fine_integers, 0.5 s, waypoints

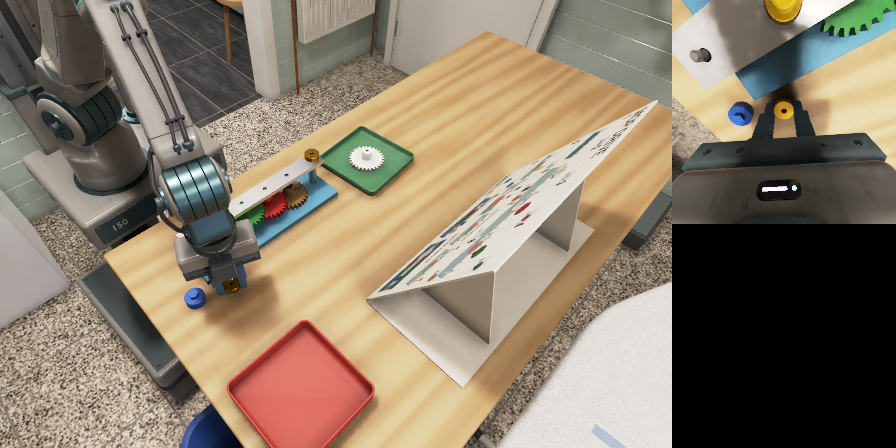R 524 -25 16, 1 1 -100, 44 90 1, 25. Base. Camera 885 -177 617, -41 47 -78, 74 68 1
52441,-2498,1618,7160,30540,201,2510,0,0,0

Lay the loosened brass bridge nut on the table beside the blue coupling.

52424,-2497,1510,7153,30522,201,4351,-7,0,-1
